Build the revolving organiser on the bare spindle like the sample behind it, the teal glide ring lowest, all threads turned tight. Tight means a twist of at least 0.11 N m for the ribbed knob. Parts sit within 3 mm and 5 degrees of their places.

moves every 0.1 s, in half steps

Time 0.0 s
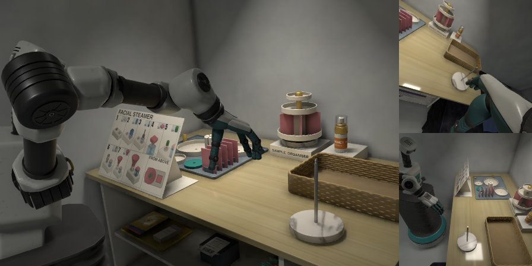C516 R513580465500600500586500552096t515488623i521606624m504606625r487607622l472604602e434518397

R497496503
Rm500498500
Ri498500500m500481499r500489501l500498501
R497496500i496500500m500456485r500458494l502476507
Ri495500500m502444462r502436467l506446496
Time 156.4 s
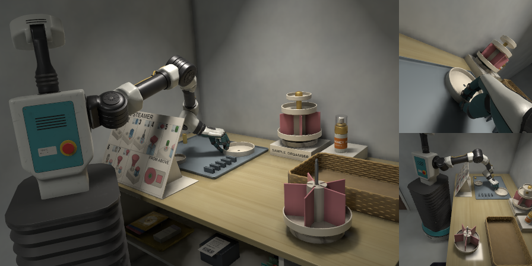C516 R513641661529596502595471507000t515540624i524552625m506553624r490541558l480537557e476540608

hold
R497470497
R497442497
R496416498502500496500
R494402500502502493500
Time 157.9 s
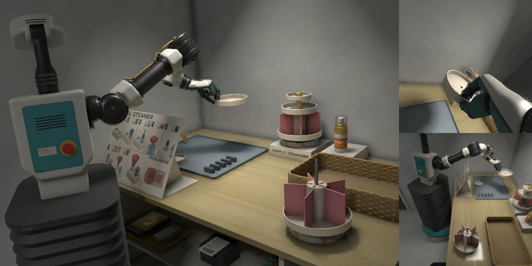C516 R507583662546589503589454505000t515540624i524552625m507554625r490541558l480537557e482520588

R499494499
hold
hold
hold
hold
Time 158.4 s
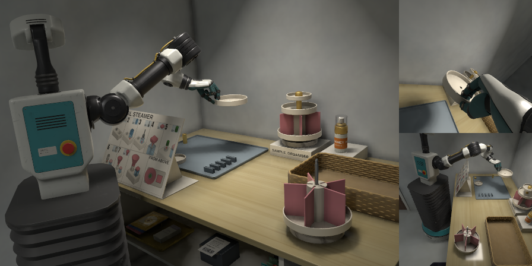C516 R508583662547588503588453505000t515540624i524552625m507554625r490541558l480537557e482520589

B498500494
B495501484
B491502472
B487503461
B484504450
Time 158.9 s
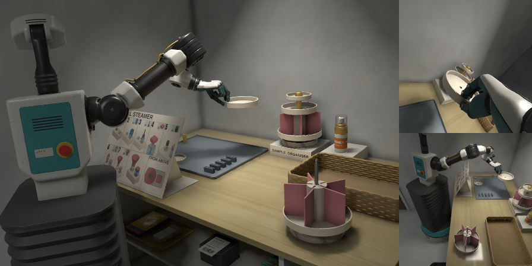C516 R518584649547588500588453498000t515540624i524552625m507554625r490541558l480537557e487520577

B481505441
R497496497 B478505433
B477505428
B476506423
B475507420
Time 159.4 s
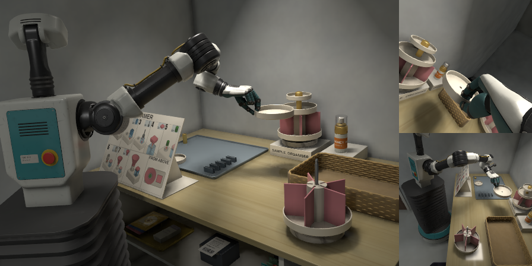C516 R544584599545589488585454477000t515540624i524552625m507554625r490541558l480537557e496520538

B474507419
B474507420
B476506424
B478506429
B479505434
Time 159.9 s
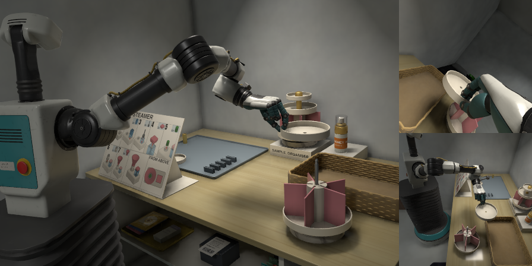C516 R557584531539589475574454452000t515540624i524552625m507554625r490541558l480537557e494520491

B481505442
B485504452
B488503462
B491501473
B495501485
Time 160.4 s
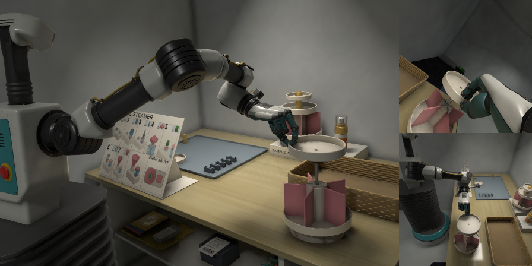C516 R556583498535589470566453441000t515540624i524552625m507554625r490541558l480537557e486520465

hold
hold
hold
hold
hold
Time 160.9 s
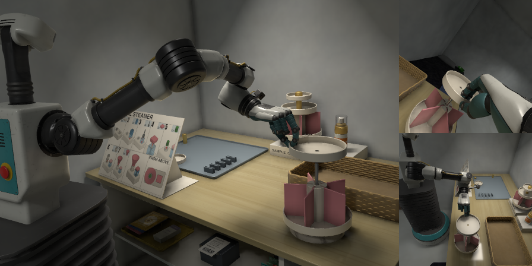C516 R556584498535588469566453441000t515540624i524552625m507554625r490541558l480537557e486520464

hold
R493512498499500499500
R492528497499498496500
R492534497
R494526497
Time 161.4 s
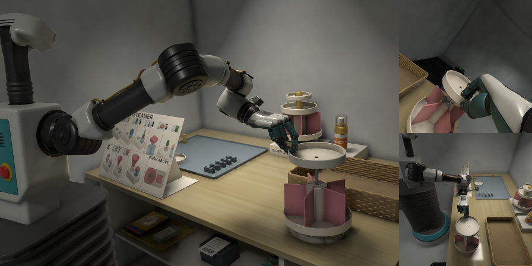C516 R555589497537588469566452442000t515540624i524553625m507554625r490541558l480537557e487522464

R496518498499500499500
R496516498
R497518500
R497516500
R497510500
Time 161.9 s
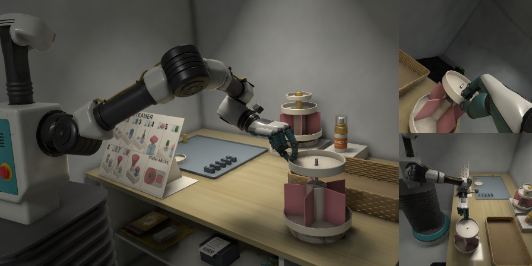C516 R555594497537588469566452442000t515540624i524552625m507554625r490541558l480537557e488524466

hold
hold
hold
R497516497
R499538499
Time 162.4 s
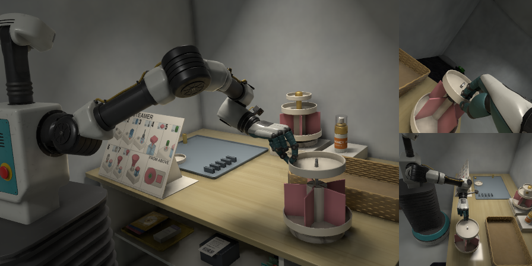C516 R555597497537588469566452442000t515540624i524552625m507554625r490541558l480537557e488524467

R499550499
R497542500
R497530500
R496522498
hold
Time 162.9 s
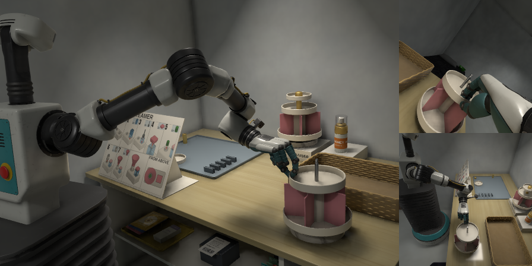C516 R555606497537587469566452442000t514540624i524553625m507555625r490541558l480537557e490526473

R496500498
hold
hold
Rt501507498i499496498m500496498
Rt499500500i500499500m500499500
Rt500498500i500502500m500502500
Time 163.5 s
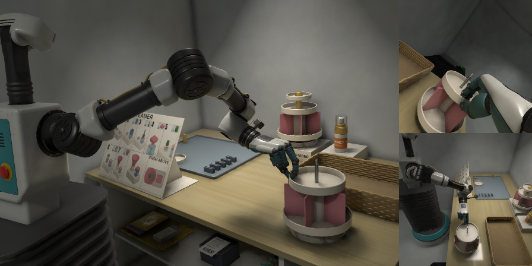C516 R555607497537588469566452442001t514539624i524554625m507555626r490541558l480537557e490526473

R497494500t500496500i500504500m500504500
Rt500489500i501512499m500511499r500500502l500500501
Rt501482500i500517500m500516500r500500504l499501501
Rt501487500m499512500
Rr500498503l500501501
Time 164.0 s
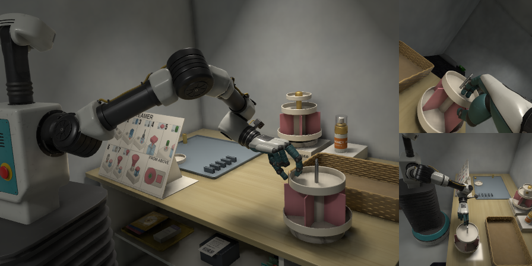C516 R555606497537587469566451442034t515522624i524571625m506571625r490541562l479538558e490526473

Ri500502500r500499503
Rl500501501
hold
Rr500501501
R499474499r500501501
R500438497501500501500r500501501
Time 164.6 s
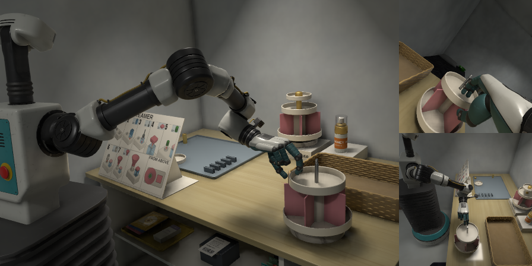C516 R556604497537587469566451442035t515522624i524571625m506571625r491540565l479539559e490526472

R510410490508502506500
R526406481517504512500
R547422480522502515500
R567446489528498515500
R579478508531494506500
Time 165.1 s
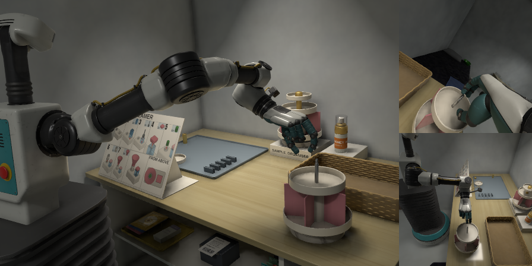C516 R566587495527595484570469435035t515522624i524571625m506571625r491541566l479539559e488526459

R580510526530492496500
R572516517528490492500
R558494483533490497500
R538480461531492501500
R515484469
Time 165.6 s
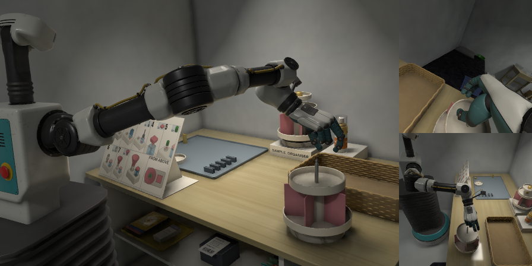C516 R581587494528595510574485434035t515522624i524571625m506572625r491541566l479539559e489533454

hold
R496496504500500500500
R496496504
hold
hold
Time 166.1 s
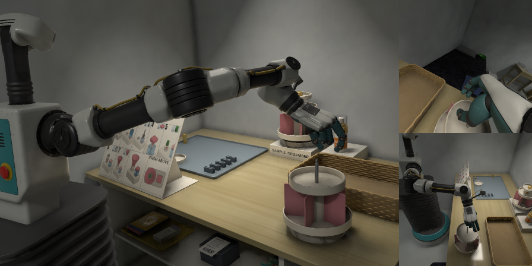C516 R581587495528595511574485434035t515522624i524571625m506572625r491541566l479539559e489534453

B502500505
B505500514
B509499525
B512499536
B515499545
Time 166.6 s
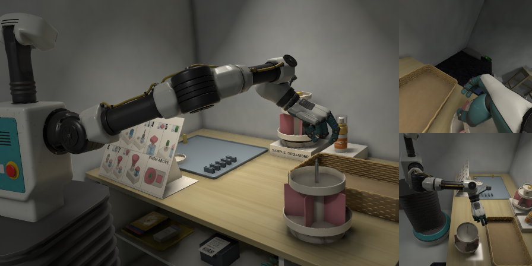C516 R582587515527595513579486440035t515522624i524571625m506572625r491541566l479539559e493534463

B518500554
B521500561
B523499567
B525499573
B527500578
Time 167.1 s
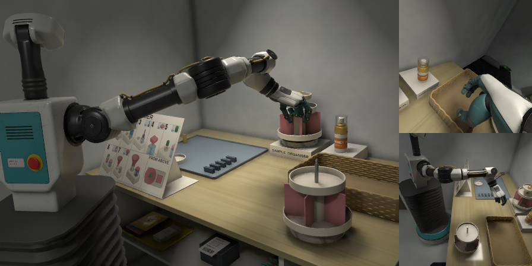C516 R576587576523595519591486461035t515522624i524571625m506572625r491541566l479539559e501534502

B528500580
B528500582
B528500583
B528500582
B527499579
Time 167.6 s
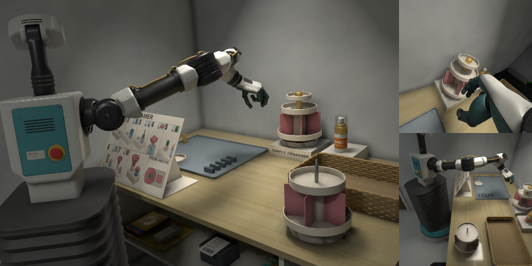C516 R548587647517595525598485490035t515522624i524571625m506572625r491541566l479539559e498534554

B525499574
B523500569
B521500562
B519499555
B516499547
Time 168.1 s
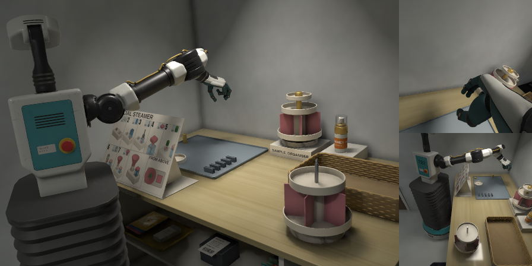C516 R512587694511595528598485513035t515522624i524571625m506572625r491541566l479539559e485534594

B513500537
B509500527
B505499516
hold
hold
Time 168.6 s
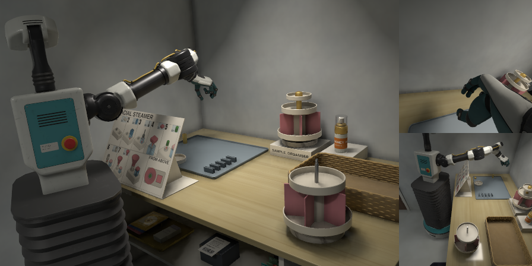C516 R499587706508595529597485520035t515522624i524571625m506572625r491541566l479539559e478535607

hold
hold
hold
hold
hold
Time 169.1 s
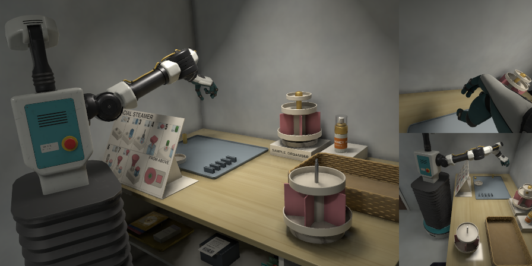C516 R500587706508595529597485520035t515522624i524571625m506572625r491541566l479539559e478534607

hold
R476526501503498503500
R450556506506498506500
R432578510505496509500
R432574510508494509500
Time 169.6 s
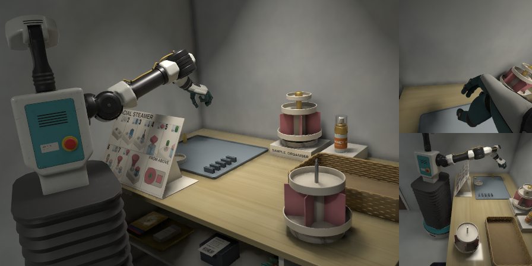C516 R492596708505595531597488521035t515522624i524571625m506572625r491541566l479539559e476534610

R432574507508492509500
R435574504508492512500
R433574503508492512500
R434574500510490513500
R432574498508488514500
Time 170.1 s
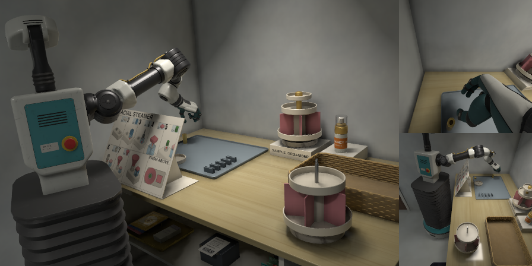C516 R476615710495592538596495527035t515522624i524571625m506572625r491541566l479539559e470534617

R436570497507488513500
R458544496504492510500
R480516497
hold
hold
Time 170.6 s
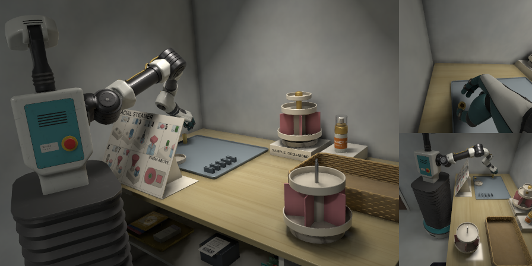C516 R467625710486591540595500532035t515522624i524571625m506572625r491541566l479539559e466534621

hold
hold
R502524496500500497500
R502552496
R500556494
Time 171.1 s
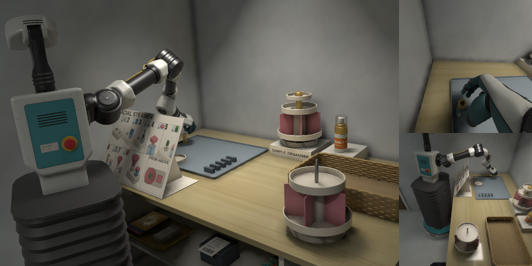C516 R467632710487591540595500532035t515522624i524571625m506572625r491541566l479539559e463535624

R500536497
R499514496
R499502496
hold
hold
Rt500505500i500495500m500494500
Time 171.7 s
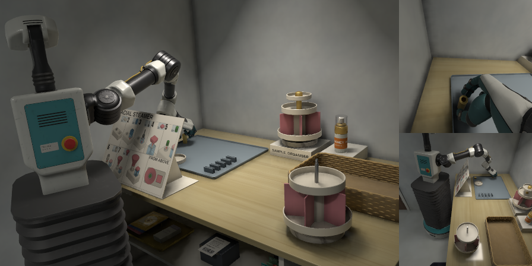C516 R467636710487591540595499532035t515522624i524571625m506572625r491541566l479539559e460537627

Rt500511500i500489500m500488500
Ri500489500m500488500
Rt500510500i500490500m500495500
Rt500500501i500495500
Rt500502499i499499499m500497498
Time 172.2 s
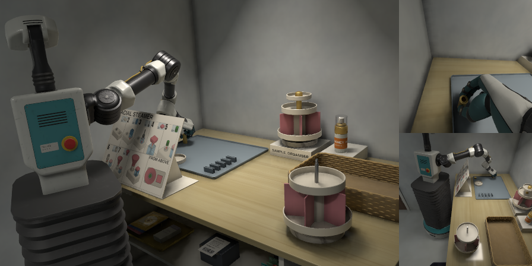C516 R467636710487591540595499532016t515530625i525561626m506562626r491541566l479539559e460536627

Rt501508497i498497498m500493497r499500498l500500498
Rt501510497m500494498r500500497l501500497
Rt501511497i499496499
Rr500500497l501501497
Rr500500497
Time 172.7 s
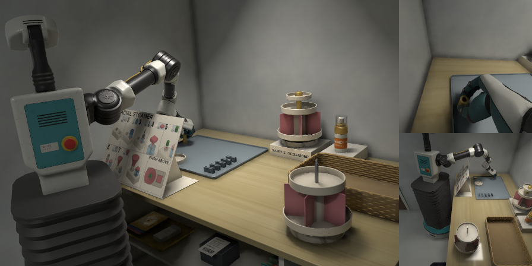C516 R467636710487591540595499532015t515531624i523560625m506561625r490540562l479539556e460537627

Rm500494498l500500498
Rr500500497l500500498
hold
Rl501499502
hold
hold
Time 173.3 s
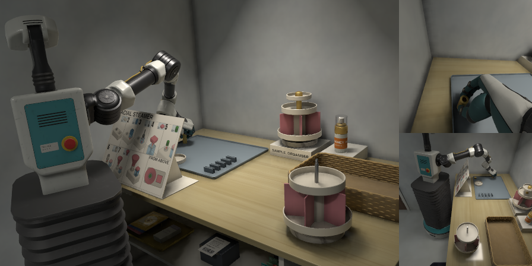C516 R467636710487591540595499532015t515531624i523560625m507561626r491540559l479539555e460537627

Rl501499502
hold
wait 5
R500464497
R503432497
R517406500499506499500
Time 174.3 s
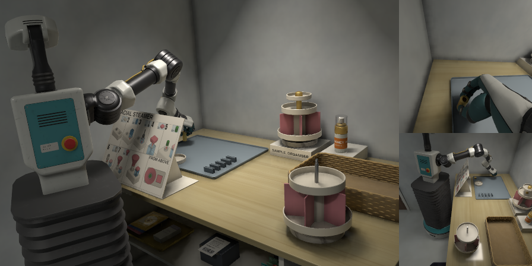C516 R467630710487591540595499532015t515531624i523560625m507561626r491540559l480538557e464535624

R534400501497514497500
R548396504497520497500
R555396506497524497500
R558394506497524497500
R558392503497524497500
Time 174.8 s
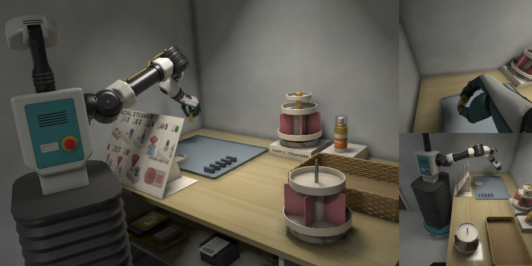C516 R479606712495592539599498516015t515531624i523560625m507561626r491540559l480538557e470531616

R558390497497524497500
R560392496497524497500
R560392496497522497500
R555398494499522499500
R536430494
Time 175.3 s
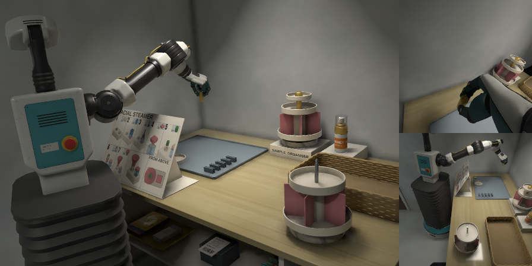C516 R494581711504593537600497497015t515531624i523560625m507561626r491540559l480538557e467525615

hold
hold
R497496497500500497500
hold
hold
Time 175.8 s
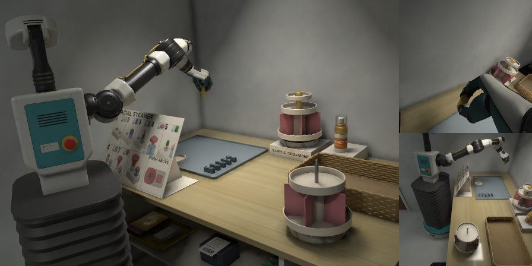C516 R496577711506593537600496495015t515531624i523560625m507561626r491540559l480538557e466524615

R499496496 B499500498
B496501491
B491503481
B486505470
B482507460
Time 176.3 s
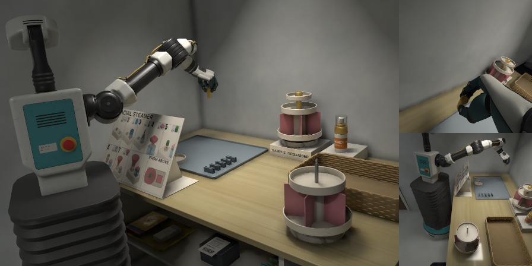C516 R505578702508593536599495490015t515531624i523560625m507561626r491540559l480538557e471524606

R499494490501500501500 B478508450
B475509443
B472510436
B469512429
B467513424
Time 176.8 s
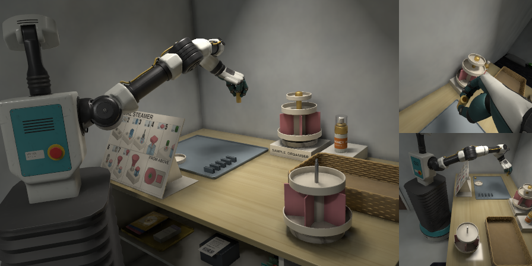C516 R538578656515593534595496469015t515531624i523560625m507561626r491540559l480538557e484524570

B466514421
B464514417
B464514417
B465514419
B465514420
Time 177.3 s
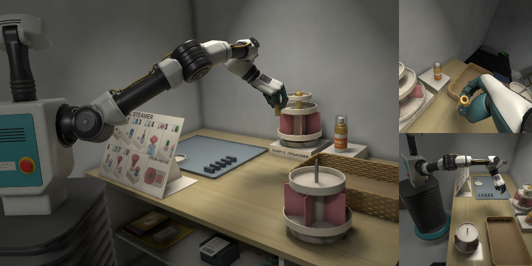C516 R566578582524593528581496442015t515531624i523560625m507561626r491540559l480538557e489524516

B466514423
B468513427
B472511434
B474509440
B478508450
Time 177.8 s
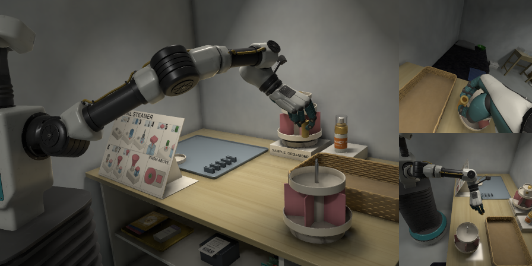C516 R571577519530593522566496425015t515531624i523560625m507561626r491540559l480538557e481524471

B481507457
B485505466
B490503478
B495502488
hold
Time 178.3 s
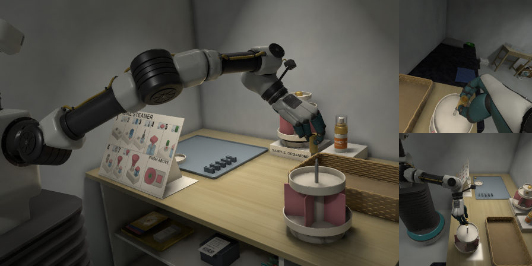C516 R568577486533593518555496417015t515531624i523560625m507561626r491540559l480538557e473524452

hold
hold
hold
hold
R500510497500500500500
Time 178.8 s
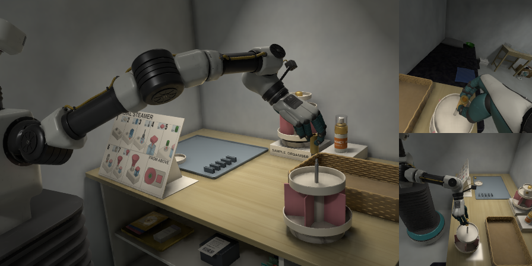C516 R568578486533593518555496417015t515531624i523560625m507561626r491540559l480538557e473524452

R507528499499498501500
R508534500
R503526500
R496518498
R494518497
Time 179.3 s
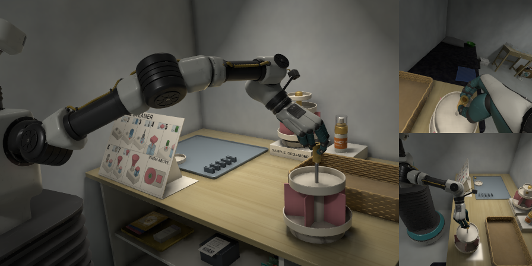C516 R570585486532593517556496417015t515531624i523560625m507561626r491540559l480538557e475526454

R494518497
R496518498
R496510498
hold
R496496498
